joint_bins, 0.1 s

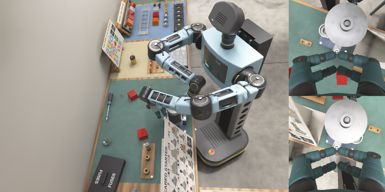R joints 95 5 -101 119 -106 89 36, 324 39 958, 30 -6 -95, -19 -98 0, 2, tips 19 -9 110, 19 9 110, -19 9 109, -19 -8 109. L joints 95 2 -107 64 -64 88 138, 450 -18 958, -31 5 -95, 19 98 -1, 2, tips 19 9 109, 19 -9 109, -19 -8 109, -19 8 109. Torso joints 726. Base. Camera 696 677 2124, -14 -59 -80, -89 42 -16

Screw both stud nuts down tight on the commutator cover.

125 117 130 116 135 140 163 0 128 126 128 128 130 128 128 130 128 128 126 128 127 117 129 118 123 138 92 0 128 129 128 128 128 128 128 128 128 128 128 128 128 128 128 128
